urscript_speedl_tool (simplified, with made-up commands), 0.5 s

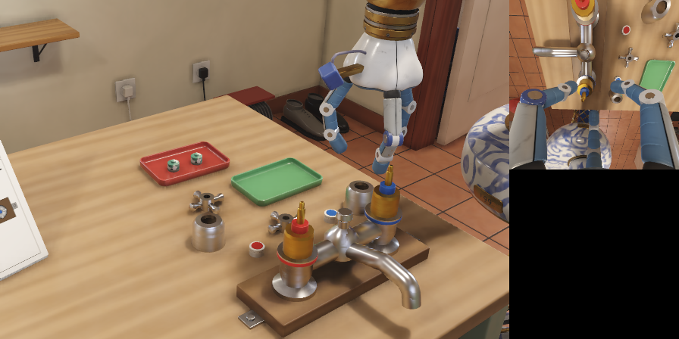R 161 391 744, -1 100 -1, -18 0 98, 57, tips 0 -37 147, 32 18 147, -32 18 147. Camera 556, 2 50 87, 100 -4 0

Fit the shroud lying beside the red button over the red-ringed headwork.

speedl(in_tool([0.113, 0.043, 0.036, 0.00, 0.00, -1.97]), a=5)
rq_move(152)
set_thumb([0.000, 0.000, 0.000])
set_index([0.000, 0.000, 0.000])
set_middle([0.000, 0.000, 0.000])
